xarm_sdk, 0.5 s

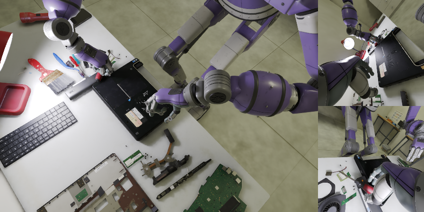R 440 -175 44, 0 0 -100, -59 81 0, 34, tips 15 22 124, 24 71 125, 7 71 125, -10 40 66. L 415 144 126, 41 10 -91, -35 93 -6, 36, tips 15 -21 124, 24 -72 125, 7 -72 125, -10 -40 66. Base. Camera 655 340 788, -35 -30 -89, -76 65 8
right.set_servo_cartesian([440.2, -175.2, 43.8, -179.9, 0.0, -144.1])
right.set_gripper_position(302)
right.move_thumb(15.0, 22.2, 124.0)
right.move_index(23.9, 71.2, 125.0)
right.move_middle(6.6, 71.3, 125.3)
right.move_ring(-9.9, 40.1, 66.3)
left.set_servo_cartesian([415.2, 144.4, 125.7, -176.2, 24.8, -157.7])
left.set_gripper_position(318)
left.move_thumb(15.1, -21.5, 124.2)
left.move_index(23.9, -72.5, 125.0)
left.move_middle(6.5, -72.3, 125.3)
left.move_ring(-10.0, -40.2, 66.0)
base.move(0.0, 0.0, 0.0)

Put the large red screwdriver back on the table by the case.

right.set_servo_cartesian([440.4, -175.3, 36.0, -179.7, 0.1, -144.1])
right.set_gripper_position(255)
right.move_thumb(15.0, 26.0, 124.0)
right.move_index(23.9, 67.2, 125.0)
right.move_middle(6.6, 66.1, 125.0)
right.move_ring(-9.7, 40.1, 66.3)
left.set_servo_cartesian([415.1, 144.3, 125.7, -176.2, 24.8, -157.7])
left.set_gripper_position(315)
left.move_thumb(15.1, -21.8, 124.3)
left.move_index(24.8, -72.2, 125.7)
left.move_ring(-10.0, -40.0, 65.9)
base.move(0.0, 0.2, 0.0)
